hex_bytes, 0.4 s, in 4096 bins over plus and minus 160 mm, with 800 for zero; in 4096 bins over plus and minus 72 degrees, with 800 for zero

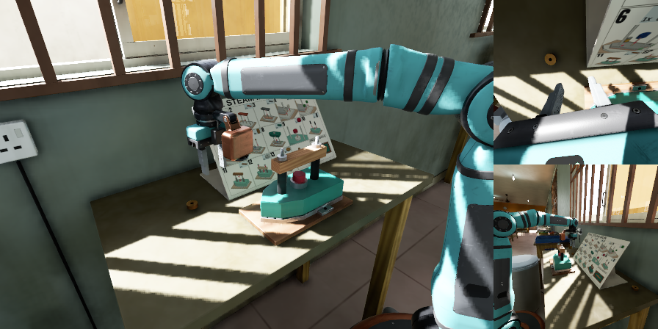R -102 324 652, 0 100 0, 74 0 68, 47. Camera 448, -2 44 90, 100 5 0

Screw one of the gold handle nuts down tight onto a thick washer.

9B05B7A518017F87E991F
